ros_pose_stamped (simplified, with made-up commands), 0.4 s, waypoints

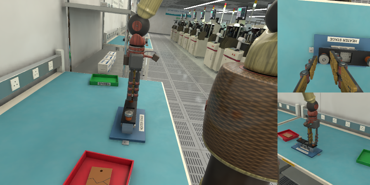R 506 110 953, 0 -1 -100, -48 88 -1, 37. Camera 228 767 1257, 33 -86 -38, -91 -39 11
pose: {position: {x: 0.5063, y: 0.1101, z: 0.9528}, orientation: {x: 0.246, y: -0.969, z: 0.004, w: 0.001}}
gripper: {position: 0.0373}

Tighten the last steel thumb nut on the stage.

pose: {position: {x: 0.5067, y: 0.1106, z: 0.9523}, orientation: {x: 0.634, y: -0.774, z: 0.007, w: 0.003}}
